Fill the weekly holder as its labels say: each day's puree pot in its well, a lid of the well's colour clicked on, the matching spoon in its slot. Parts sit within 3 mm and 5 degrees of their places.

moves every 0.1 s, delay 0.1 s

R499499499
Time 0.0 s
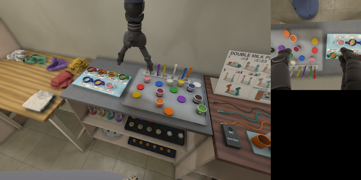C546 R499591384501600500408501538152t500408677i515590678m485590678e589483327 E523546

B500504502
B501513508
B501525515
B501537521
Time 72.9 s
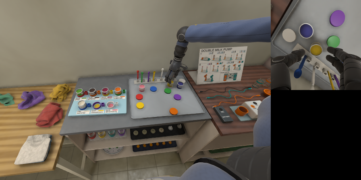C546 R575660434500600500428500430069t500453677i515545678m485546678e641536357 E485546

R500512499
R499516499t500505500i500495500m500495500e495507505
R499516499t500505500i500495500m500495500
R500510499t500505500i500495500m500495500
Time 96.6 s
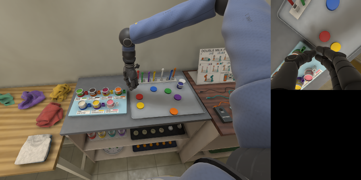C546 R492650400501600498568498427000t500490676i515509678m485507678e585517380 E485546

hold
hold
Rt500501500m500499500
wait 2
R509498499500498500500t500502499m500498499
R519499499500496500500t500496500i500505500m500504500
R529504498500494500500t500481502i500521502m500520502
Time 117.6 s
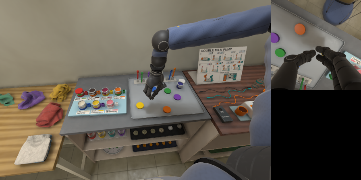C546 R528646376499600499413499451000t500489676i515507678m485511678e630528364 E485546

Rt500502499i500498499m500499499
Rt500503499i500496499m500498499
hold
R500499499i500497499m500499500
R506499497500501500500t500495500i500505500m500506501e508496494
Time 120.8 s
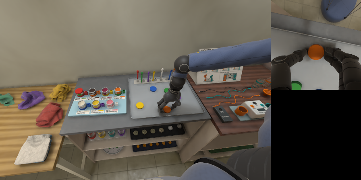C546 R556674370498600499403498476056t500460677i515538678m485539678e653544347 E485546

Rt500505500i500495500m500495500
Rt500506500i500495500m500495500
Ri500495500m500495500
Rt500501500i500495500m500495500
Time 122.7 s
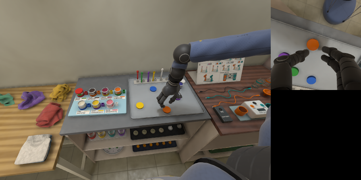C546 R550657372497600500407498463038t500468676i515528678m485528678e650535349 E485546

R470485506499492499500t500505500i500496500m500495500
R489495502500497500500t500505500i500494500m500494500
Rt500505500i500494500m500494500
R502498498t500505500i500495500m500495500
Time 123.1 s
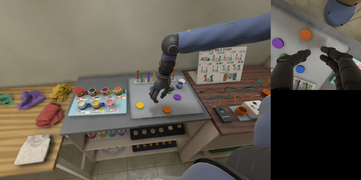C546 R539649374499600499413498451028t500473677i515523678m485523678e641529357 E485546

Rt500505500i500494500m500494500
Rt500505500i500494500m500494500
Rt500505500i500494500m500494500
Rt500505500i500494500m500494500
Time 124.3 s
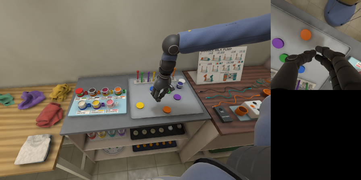C546 R539649374498600499413498451000t500490676i515506678m485506678e640530357 E485546

Rt500503499i500498499m500498499
Rt500501499i500499499m500499499
hold
Rt500501500m500499500
Rm500499500
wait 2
R507498496500503500500
R516499494500506500500t500494501i500506501m500506501
R525500492500509500500t500478502i500520502m500520502
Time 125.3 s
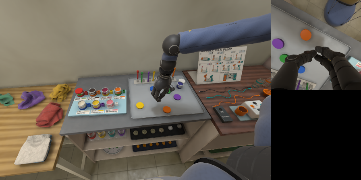C546 R541649374498600499412498453000t500491676i515506677m485505678e644531354 E485546

R530502491500511500500t500473501i500536501m500534501
R527511491500512500500t500472500m500528500
R522522493500513499500t500480499i500522499m500523499e518514485
R513527496500512499500e509513493
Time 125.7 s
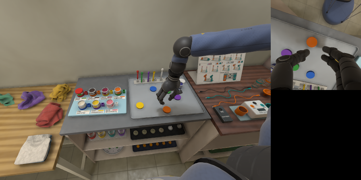C546 R551652371497600499406497466047t500465678i515535679m485533679e653535347 E485546

R506527497500511500500e504514497
R503523497500508500500
R502518498501505500500
R501512498
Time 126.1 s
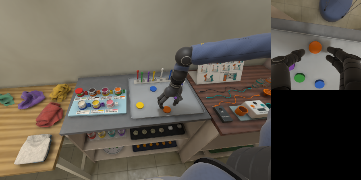C546 R556663370498600499402498482069t500453677i515545678m485545678e654539346 E485546

R499507498500501500500
R499503498
R499500499
hold
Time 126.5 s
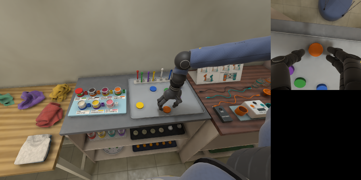C546 R556668370498600499401498484070t500453677i515545678m485546678e654542346 E485546

hold
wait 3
R500504499
R500509498
R500512498
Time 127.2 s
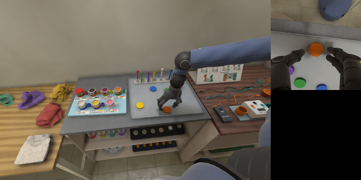C546 R556669370498600499401498484070t500453677i515545678m485546678e654542347 E485546

R499511498
R499507499
R499502499
hold
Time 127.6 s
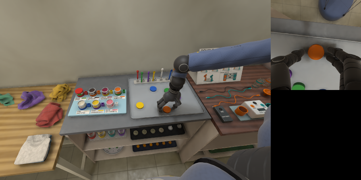C546 R556673370498600499401498484070t500453677i515545678m485546678e653544347 E485546

hold
Rt500505500i500495500m500495500
hold
Rt500505500i500495500m500495500
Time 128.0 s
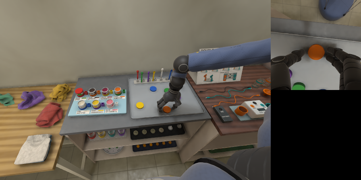C546 R556673370498600499401498484067t500454677i515543678m485544678e653544348 E485546

Rt500505500i500495500m500494500
R498499498t500505500i500495500m500494500
Rt500505500i500495500m500494500
Rt500506500i500494500m500494500
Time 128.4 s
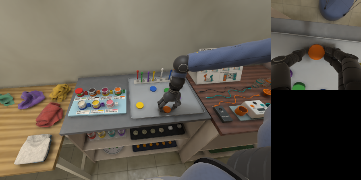C546 R556673370499600500401499484058t500456677i515537678m485537679e653544348 E485546

Ri500494500m500494500
Rt500506500i500494500m500494500
Rt500506500i500494500m500494500
Rt500501499i500494499m500498499
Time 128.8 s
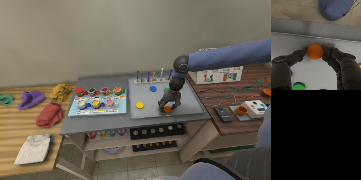C546 R556673370499600500401499484049t500459677i515531679m485531679e653544348 E485546

Rt500504499i500498499m500498499
R499499499t500508498i500497498m500496498
Ri500497499
R499498498m500496499
Rt500506499
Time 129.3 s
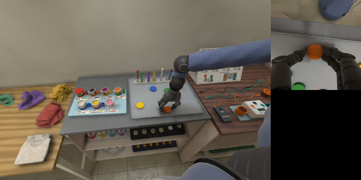C546 R556673370498600499401498484047t500460677i515530678m485530678e653544347 E485546

R499497499
R499496499t500505499
R499495499
hold
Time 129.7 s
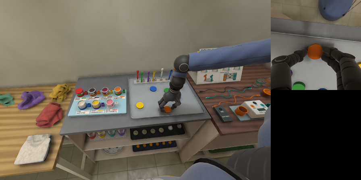C546 R556672370498600499401498484045t500462676i515529678m485529678e654544347 E485546

hold
Rt500505500i500497500m500497500
hold
Rt500503500i500498500m500498500
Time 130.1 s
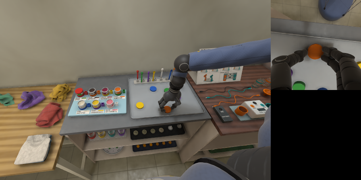C546 R556672370498600499401498484043t500462676i515528678m485528678e654544347 E485546

Rt500501500i500500499m500499500
R499500499t500499500i500501500m500501500
R499500499501500498500t500498500i500503500m500503500
R499500498501500497500t500497499i500504500m500504500
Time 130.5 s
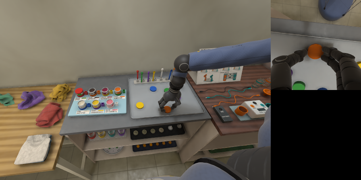C546 R556672370498600499401498484044t500461677i515528678m485528678e654544347 E485546

R499501498t500495499i500505500m500505500
R500502498t500495500i500510500m500510500
R500501498500500499500t500499500i500509500m500509500e499500501
R500501499m500507500e499499501
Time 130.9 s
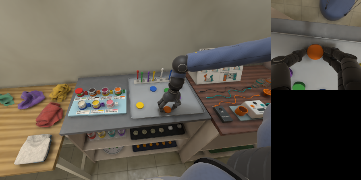C546 R557673369500600500401500484057t500456676i515536678m485536678e652544349 E485546

Rt500501500e500500500
hold
Rm500502500
Ri500502500m500503500
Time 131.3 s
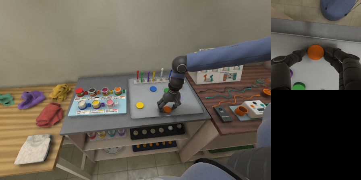C546 R557674370501600500401501484060t500457676i515540678m485539678e651543350 E485546

Rt500504501i500497501m500497501
Ri500496501m500496501
Rt500505500
Rt500506500i500495500m500495500
R500500499t500506500i500494500m500494500
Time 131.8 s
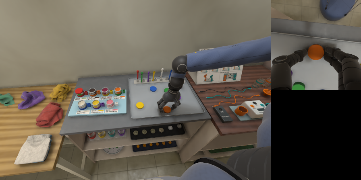C546 R556673370500600500401500484054t500462677i515538678m485538678e651543350 E485546

Rt500506500
Rt500500499i500494500m500499500
Rt500503499i500497499m500497499
Rt500505499i500496499m500495499
Rm500496499
hold
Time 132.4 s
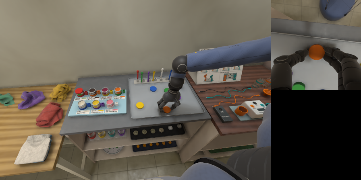C546 R556673370500600500401500484048t500466677i515536678m485537678e652544349 E485546

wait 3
R500499499
R500498499
R499495499
R499493499
R499494498
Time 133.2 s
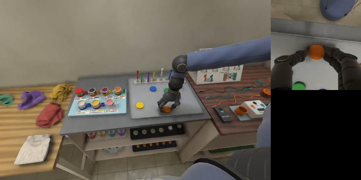C546 R556672370501600500401501484046t500467677i515535678m485535678e651543349 E485546

Rt500504499i500496499m500496499
Rt500503499
Ri500497500m500497500
hold
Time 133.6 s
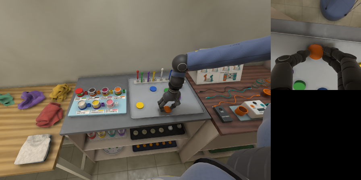C546 R556672370501600500401501484038t500471676i515532677m485532677e651543349 E485546

R499500499t500498500i500501500m500501500
R499501499t500492501i500506500m500505500
R500501499500500501500t500488501i500509500m500508500
R500501499500500502500t500487501m500507500
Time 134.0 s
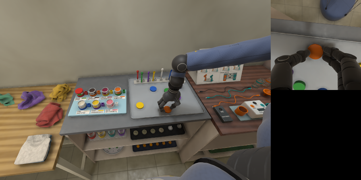C546 R556672370501600500401501484042t500469675i515534678m485534678e651543350 E485546

R500502499t500488501
R500502498t500492501
R499502498t500495501
R499501499t500498501
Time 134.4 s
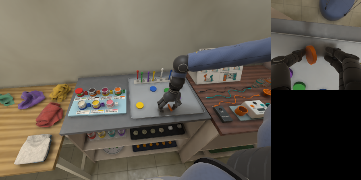C546 R557673370500600500401500484062t500455677i515539678m485539678e652544348 E485546

Rt500500501
Rt500502500
Rt500503500
Rt500504499
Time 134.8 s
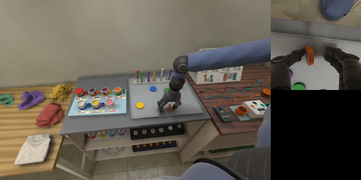C546 R557673370499600500401499484063t500454677i515540678m485539678e653544348 E485546

Rt500504499
Rt500504499
hold
hold
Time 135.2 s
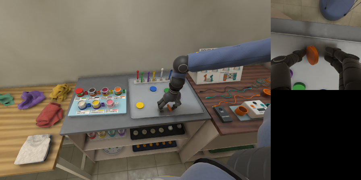C546 R557673370499600500401499484059t500458676i515540678m485539678e653544348 E485546

Rt500502500
hold
hold
hold
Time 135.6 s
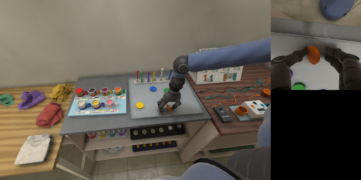C546 R557673370499600500401499484058t500459676i515540678m485539678e653544348 E485546

hold
Rt500500501i500496500m500496500
hold
Ri500496500m500496500
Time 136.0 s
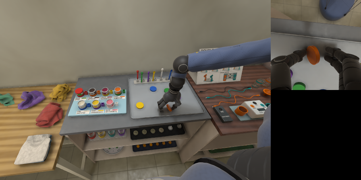C546 R557673370499600500401499484057t500459677i515538678m485538678e653544348 E485546

Ri500496500m500496500
Rt500500499i500496500m500496500
Ri500496500m500496500
Ri500496500m500496500
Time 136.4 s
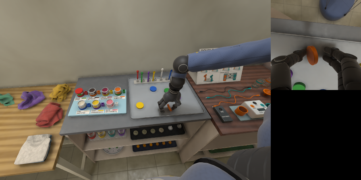C546 R557673370499600500401499484053t500458677i515533678m485533678e653544348 E485546

Ri500496500m500496500
Ri500496500m500496500
Ri500496500m500496500
Ri500496500m500496500
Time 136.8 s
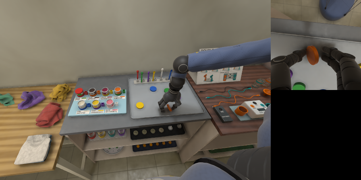C546 R557674370499600500401499484048t500458676i515529678m485528678e653544348 E485546

Ri500496500m500496500
Ri500496500m500496500
Ri500496500m500496500
Ri500496500m500496500
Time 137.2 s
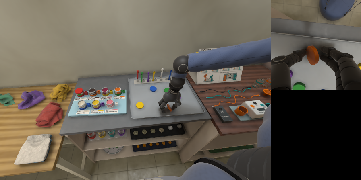C546 R557674370499600500401499484043t500458676i515524678m485524677e653544348 E485546

Ri500496500m500496500
Ri500496500m500496500
Ri500496500m500496500
Ri500496500m500496500
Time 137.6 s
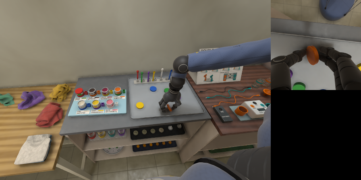C546 R557674370499600500401499484039t500458676i515519678m485519678e653544348 E485546

Ri500496500m500496500
Ri500496500m500496500
Ri500496500m500496500
Ri500496500m500496500
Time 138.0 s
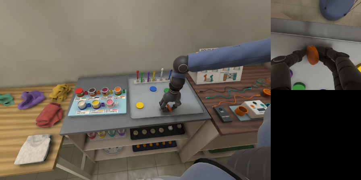C546 R557674370499600500401499484034t500458676i515515678m485515678e653544348 E485546

Ri500496500m500496500
Ri500496500m500496500
Ri500496500m500496500
Ri500496500m500496500
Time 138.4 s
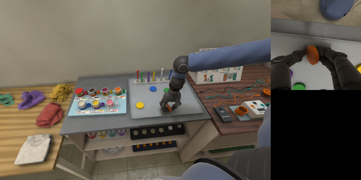C546 R557674370499600500401499484029t500458676i515509678m485509678e653544348 E485546

Rt500503500i500500499m500500499
Rt500504500i500500499m500500499
Rt500505500i500499500m500499500
Ri500499500m500499500
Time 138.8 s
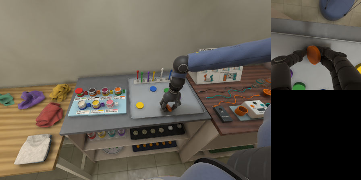C546 R557673370499600500401499484025t500460676i515508677m485508677e653544348 E485546

hold
Rt500503500i500498500m500498500
hold
Rt500503500i500498500
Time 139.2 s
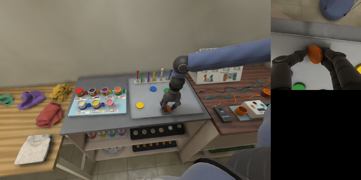C546 R557673370499600500401499484022t500463676i515507677m485507677e653544348 E485546

Ri500498500m500498500
Rt500503500
R499501498i500498500m500498500
R499503498t500503500
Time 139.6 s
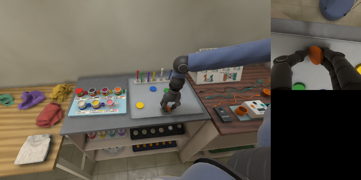C546 R557674370499600500401499484017t500465676i515505677m485505677e653544348 E485546

hold
hold
hold
R499500499
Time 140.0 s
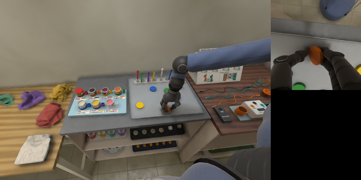C546 R557674370500600500401500484015t500466676i515504677m485504677e652544349 E485546

R499497499
R499494498
R499492498t500502500
R499493498
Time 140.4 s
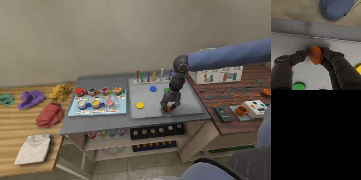C546 R557672369500600500401500484013t500468676i515503677m485504677e653544348 E485546

Rt500504500i500503501m500503501
Rt500504500
Rt500504500
Rt500506500i500516500m500516500
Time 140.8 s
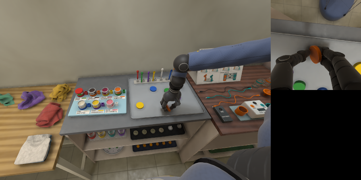C546 R556672369499600500401499484012t500472676i515506678m485506678e653544348 E485546

Rt500497500i500519500m500524500
R498499499t500487500i500526500m500529500
Rt500478500i500528500m500525500
R498498499i500523500m500519500
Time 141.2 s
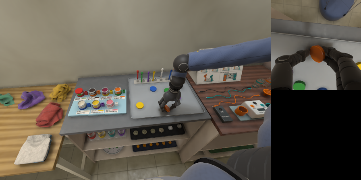C546 R556672369499600500401499484041t500466677i515528678m485531678e653544348 E485546

R498498499
R498499498m500506500
R498499498
R497498499
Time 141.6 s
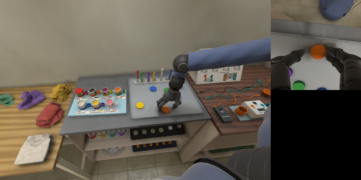C546 R556672369499600500401499484070t500453676i515546678m485546678e653544348 E485546

hold
R498499499
R498499498
hold
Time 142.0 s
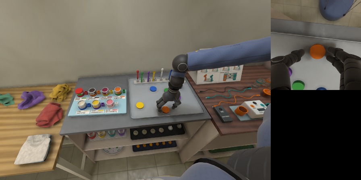C546 R555672369499600500401499484071t500453676i515546678m485546678e652544349 E485546

R498498498
hold
R498499499
R497499499
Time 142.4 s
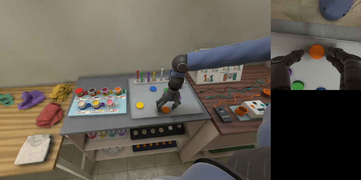C546 R555672369499600500401499484071t500453676i515546678m485546678e652543349 E485546

Re500498500
R498498499
hold
R499499498
